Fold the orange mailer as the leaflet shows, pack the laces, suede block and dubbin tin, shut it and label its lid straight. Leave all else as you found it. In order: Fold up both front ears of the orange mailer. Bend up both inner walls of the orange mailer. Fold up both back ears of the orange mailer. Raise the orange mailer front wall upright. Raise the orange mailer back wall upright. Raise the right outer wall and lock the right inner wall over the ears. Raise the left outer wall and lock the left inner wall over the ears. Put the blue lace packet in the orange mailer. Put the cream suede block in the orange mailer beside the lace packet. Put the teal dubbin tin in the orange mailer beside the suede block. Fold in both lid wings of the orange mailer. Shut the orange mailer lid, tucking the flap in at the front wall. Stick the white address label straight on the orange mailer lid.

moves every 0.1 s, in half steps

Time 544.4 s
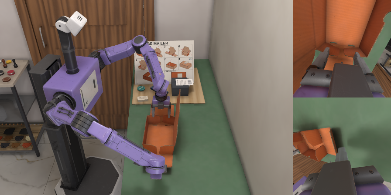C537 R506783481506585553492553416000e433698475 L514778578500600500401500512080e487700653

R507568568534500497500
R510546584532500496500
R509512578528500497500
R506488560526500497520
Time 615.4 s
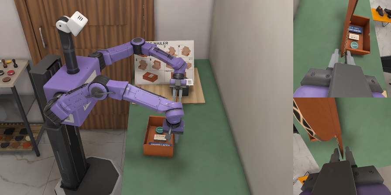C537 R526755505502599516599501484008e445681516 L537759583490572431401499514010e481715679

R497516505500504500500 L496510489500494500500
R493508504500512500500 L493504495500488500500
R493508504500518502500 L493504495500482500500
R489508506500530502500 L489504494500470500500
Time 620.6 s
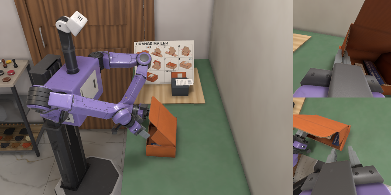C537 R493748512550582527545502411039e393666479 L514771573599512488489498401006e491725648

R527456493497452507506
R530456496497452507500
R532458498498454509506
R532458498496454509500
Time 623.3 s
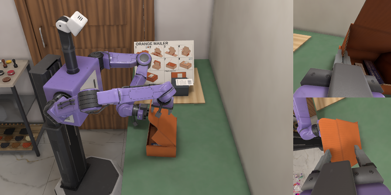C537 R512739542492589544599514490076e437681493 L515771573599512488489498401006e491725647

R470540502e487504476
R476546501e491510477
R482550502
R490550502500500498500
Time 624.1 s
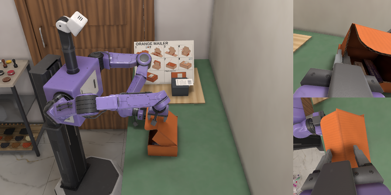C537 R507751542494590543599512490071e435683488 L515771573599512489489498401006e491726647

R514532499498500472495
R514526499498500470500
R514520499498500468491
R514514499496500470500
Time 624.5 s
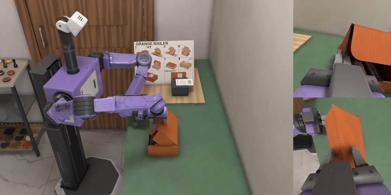C537 R510756542509590542599495490057e432682485 L515771573599512489489498401007e491726647

R510512498497500474500
R508508498498500482500
hold
R504502499499500494500
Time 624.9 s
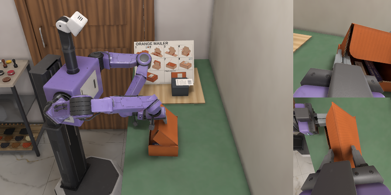C537 R511757541518589541598484490057e430681483 L515771573599513489490499401007e491726647

R502502500499500496491
hold
hold
hold
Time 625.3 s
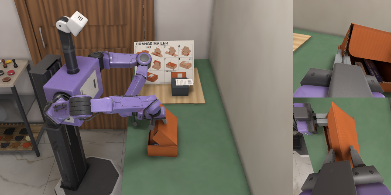C537 R511757541520589541598482490050e429681483 L515771573599513489489498401006e491726648

R500502500500500500494 L498498500500500500514
L490498500
L478498502e498526511
L448496506e490568520
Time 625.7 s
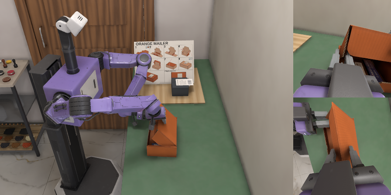C537 R511757541520589541598482490045e429681483 L513771573599513489489498401020e490727648

L426492509e481600528
L434492509e480590522
L462494505500500498503
L486498503
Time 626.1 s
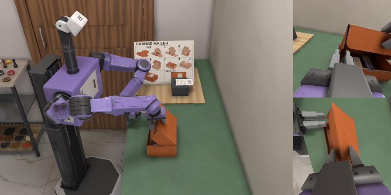C537 R511757541520589541598482490045e429681483 L503770574599513489489498401022e488740652

hold
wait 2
R500500500 L500500500
hold
hold
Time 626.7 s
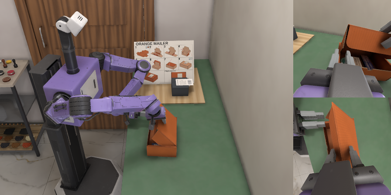C537 R511757541520589541598482490045e429681483 L503769575599512489489498401023e488741652

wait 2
R500502500 L486498501e493524505
R500504502 L475496507e483546516
R496510501499500494500 L478492535e478542545
R492516502497500484500 L494490562500498500500e478520576
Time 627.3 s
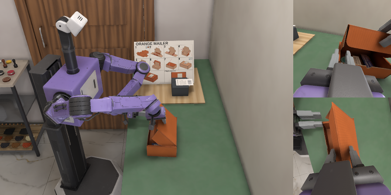C537 R511757541521589541598482490045e429681483 L500769576599513489489498401023e486746654

R484528501497500474500 L511484586509494504500e476502594
R478536502497500464500 L525482593518488511500e470498596
R474544503497500462500 L530480580527482515500e472506573
R474548503497500466500 L534480560532478518503e472526544
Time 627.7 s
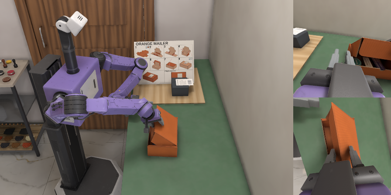C537 R508762542536585539593464491045e425678481 L503766590598518495494506400023e482746669

R476550503499500484500 L535482544534476520500e473548518
R478550502501500506506 L535482534537476521503e465572499
R476542503503500526500 L534482530537476521500e447604482
R474532501503500538505 L534480530537476521500e425632462
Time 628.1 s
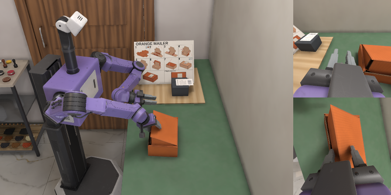C537 R505769542541583538591459491052e425677482 L508763596596527510504523403028e476756670

R476524501505500544500 L535484534537476521500e414636446
R478520502505500546503 L538486539537474521500e415618433
R484522503505500548500 L543490544537474521500e433586432
R488526502505500546505 L550494547537474521503e455556436
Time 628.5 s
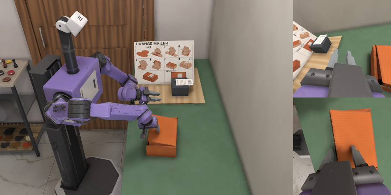C537 R501773542521589540598482490057e429684481 L514760601589535529512543411028e463776661

R494526501503498538500 L559498551537474521500e478530451
R496524503503498528500 L570502553536476519500e499508465
R498516502502498518500 L576504556536476519500
R498506500 L581506557536476519500
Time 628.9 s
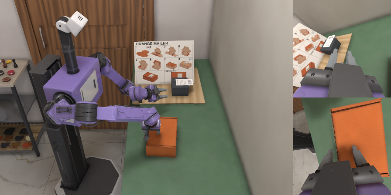C537 R500776543502590543599502490062e434688482 L524760610579537549517563424031e461779654

R499488494 L583506559536476519500
R499464486500500502505 L585506559537476521500
R506430466 L585504557537476521500
R509402445502500500508 L583502557536478519500
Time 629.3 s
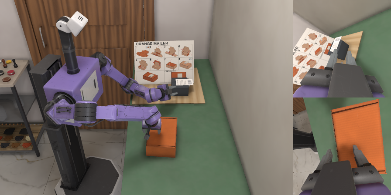C537 R500772540500590543599505490068e433687482 L539762621565533569518581444031e467774652

R521396422502500498500 L583500557536478519500
R533404408502500498508 L583502557536478519500
R541414398501500496500 L584502555537476521500
R542416394503500495508 L584504555537476521500
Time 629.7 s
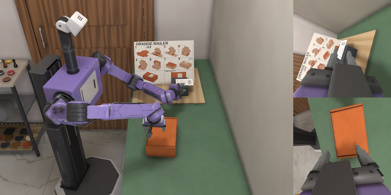C537 R505756527501590544599503490084e427684478 L553763630551524583513593465031e476765651

R542418392503500495500 L575508559536478519500
R540420394503500495500 L561514561534478518500
R532436416 L541516553527484515500
R521456443 L526514540520488510500
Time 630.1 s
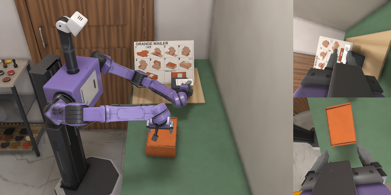C537 R511742509504589545600501490092e426685477 L563765640537512592505599485031e482755647

R512476469500500498500 L513508522
hold
L500500502
hold
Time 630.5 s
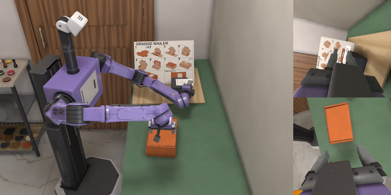C537 R513739505505589545600500490092e427686477 L565766642535508593503599490031e483754646

hold
L504512507500500502500
L507524517499500506500
L514538530500500510500
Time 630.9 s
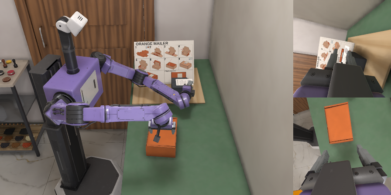C537 R513739505505589545600500490092e427685477 L566769644534509593501600490031e483754646

L520544541500500512500
L522538551
L523526553
L518514547
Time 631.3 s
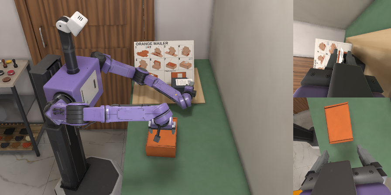C537 R513739505505589545600500490092e427685477 L569774651534510594497600491031e484752648

L514508538498500500496
L507500525
L504496511500500500471
L501494504
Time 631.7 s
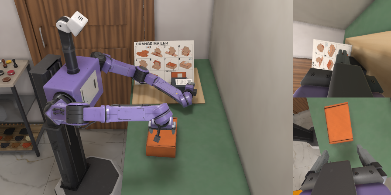C537 R513740505505589545600500490092e427686477 L571776655534511594497599490002e484750650

L500488502
hold
L500490498
L500488498496502503500
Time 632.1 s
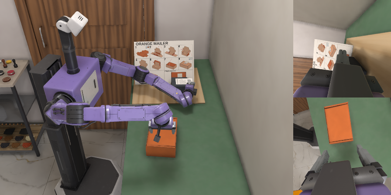C537 R513739506505589545600500490092e427686477 L571775656534509594497600491000e484750650

L499484494496504503500
L496476478498518502500
L494468460498532500500
L489468447500544500500
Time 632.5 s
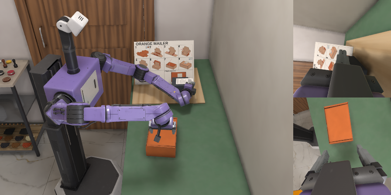C537 R513740506504589545600500490092e427685477 L570772653543510590496599491000e484750655

L484474442500550500500
L480478439500552502500
L473484438500552502500
L466486443500552500500
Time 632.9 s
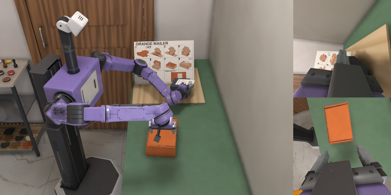C537 R513740506504589545600500490092e427686477 L567770643567511573493599492000e482748667

L457490449500552500500
L446492462500552500500
L436494474500552500500e458472588
L430496487500552500500
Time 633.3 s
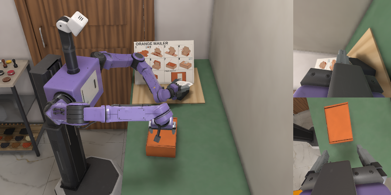C537 R513739505505589545600500490092e427685477 L559769637586510550492599494000e477743680

L428508498502550502500
L442518503500544502500
L453520499500536502500e462458556
L461520500500532500500e481438536
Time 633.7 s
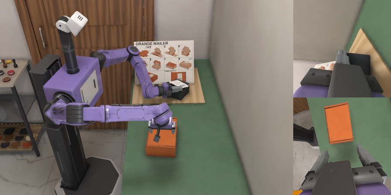C537 R513739506505589545600500490092e427685477 L549771637595510528490599497000e469737694

L467516500500526500500e498422519
L473518505500520500500e507418507
L484514509e508440500
L491510508500504502526e506464499
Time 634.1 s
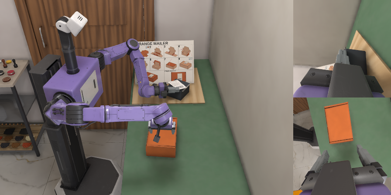C537 R513739505505589545600500490092e427686477 L545773637598509517491600498000e469725696

L497510507
R500500502 L497520505
L497534507497492507500
L499534506495482507500
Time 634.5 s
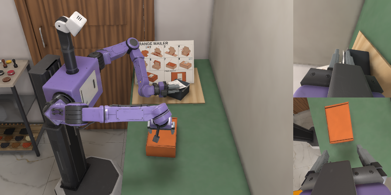C537 R512739505505589545600500490092e427685477 L545771637598505519495600499021e470723695

L502534508491470506500
L504534509489460504500
L506536509487456505500
L508536509487454505500
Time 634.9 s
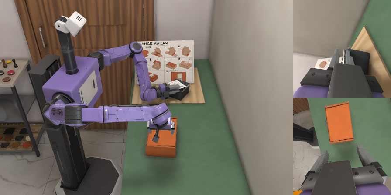C537 R512739505505589545600499490092e427685477 L546770638592503539499600494021e475727688

L508536511485454505500
L510538510485454505500
L511538512485454505500
L511538512485454505500
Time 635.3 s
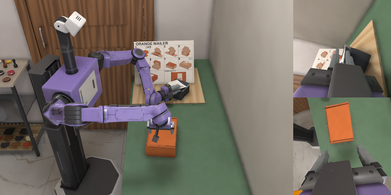C537 R511739505505589545600499490092e427685477 L546770638579503561504599489021e480735680

L511538512485458505500
L511538512485466505500
L513536495485478505500e484580469
L511536496485482505500e459618469
